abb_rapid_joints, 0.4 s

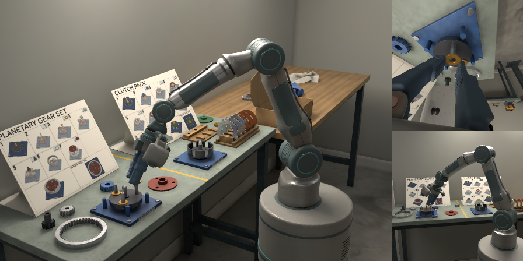R joints -43 16 104 17 33 -17, 447 448 103, 23 44 -87, -76 64 12, 27. Torso joints 19. Base. Camera -450 1593 838, 46 -81 -36, -87 -49 -2
MoveAbsJ [-43.3,15.7,104.4,17.2,32.8,-16.9], vmax, fine, tool0;
g_MoveTo 27.0;
Set_torso [18.7];
Set_base [0.0,0.0,0.0];

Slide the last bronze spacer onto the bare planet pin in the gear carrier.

MoveAbsJ [-43.3,15.9,104.7,17.9,32.1,-17.4], vmax, fine, tool0;
g_MoveTo 23.4;
Set_base [0.0,-0.2,0.0];
